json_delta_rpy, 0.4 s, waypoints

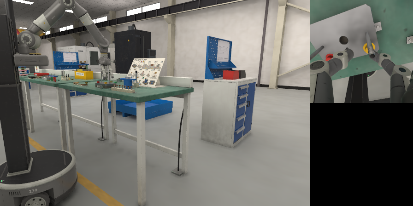R 589 9 943, 0 0 -100, 3 -100 0, 33, tips 0 -29 176, 30 124 157, 0 27 178, -30 124 157. Base. Camera 202 -1734 1065, 44 88 -20, 89 -45 0

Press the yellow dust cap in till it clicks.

{"arm": {"position": {"x": 0.3, "y": 4.5, "z": -4.1}, "rotation": {"roll": 0.0, "pitch": 0.1, "yaw": 0.0}, "thumb": {"thumb_x": 0.0, "thumb_y": 0.4, "thumb_z": 0.0}, "index": {"index_x": 0.0, "index_y": 0.2, "index_z": -0.2}, "middle": {"middle_x": 0.0, "middle_y": -0.4, "middle_z": 0.3}, "ring": {"ring_x": 0.0, "ring_y": 0.1, "ring_z": -0.1}}}
